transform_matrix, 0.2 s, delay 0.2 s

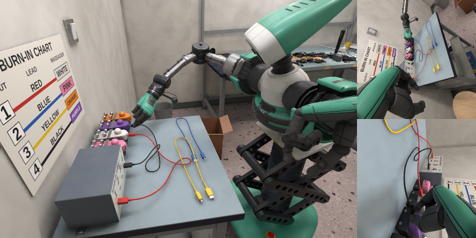R 658 -159 55, 72 -9 -69, 13 99 0, 0, tips 16 39 124, 16 58 127, 6 45 63, -10 43 56, -22 42 51. L 379 401 244, 40 13 -91, -34 94 -1, 14, tips 15 -27 124, 15 -68 126, 6 -44 74, -10 -41 66, -22 -39 60. Base. Camera 637 606 489, -19 -85 -49, -97 24 -4
right matrix: -0.684 0.128 0.718 0.658 0.092 0.992 -0.089 -0.159 -0.723 0.005 -0.690 0.055; gripper: 0.000; thumb: 0.016 0.039 0.124; index: 0.016 0.058 0.127; middle: 0.006 0.045 0.063; ring: -0.010 0.043 0.056; little: -0.022 0.042 0.051
left matrix: -0.851 -0.340 0.400 0.379 -0.315 0.940 0.131 0.401 -0.421 -0.015 -0.907 0.244; gripper: 0.014; thumb: 0.015 -0.027 0.124; index: 0.015 -0.068 0.126; middle: 0.006 -0.044 0.074; ring: -0.010 -0.041 0.066; little: -0.022 -0.039 0.060
base: 0.000 0.000 0.000

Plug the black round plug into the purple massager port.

right matrix: -0.680 0.137 0.721 0.670 0.097 0.991 -0.097 -0.167 -0.727 0.004 -0.687 0.054; thumb: 0.019 0.068 0.110; index: 0.022 0.025 0.112; ring: -0.011 0.043 0.056; little: -0.021 0.042 0.050
left matrix: -0.851 -0.340 0.399 0.380 -0.314 0.940 0.132 0.400 -0.420 -0.013 -0.908 0.244; index: 0.015 -0.067 0.126; ring: -0.010 -0.041 0.065; little: -0.021 -0.039 0.059
